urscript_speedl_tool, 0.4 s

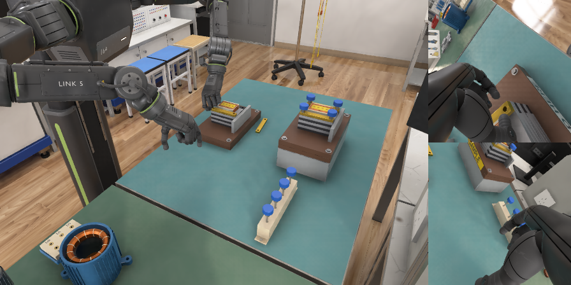R -90 436 601, 0 100 0, 100 0 9, 47, tips 12 -1 104, 13 79 105, 5 36 62, -8 34 56, -18 33 50. L -19 528 944, 19 98 1, 49 -11 87, 14, tips 14 -20 90, 15 -58 92, 5 -36 62, -8 -34 55, -18 -33 50. Base. Camera 617, -2 58 81, 100 3 0

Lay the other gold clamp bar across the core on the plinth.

speedl(in_tool([0.000, 0.000, 0.000, 0.00, 0.00, 0.00]), a=5) # right
rq_move(109) # right
set_thumb([0.000, 0.000, 0.000]) # right
set_index([0.000, 0.000, 0.000]) # right
set_middle([0.000, 0.000, 0.000]) # right
set_ring([0.000, 0.000, 0.000]) # right
set_little([0.000, 0.000, 0.000]) # right
speedl(in_tool([0.002, 0.002, -0.062, 0.02, -0.01, 0.10]), a=5) # left
rq_move(210) # left
set_thumb([0.000, 0.000, 0.000]) # left
set_index([0.000, 0.000, 0.000]) # left
set_middle([0.000, 0.000, 0.000]) # left
set_ring([0.000, 0.000, 0.000]) # left
set_little([0.000, 0.000, 0.000]) # left
set_base([0.000, 0.000, 0.000])
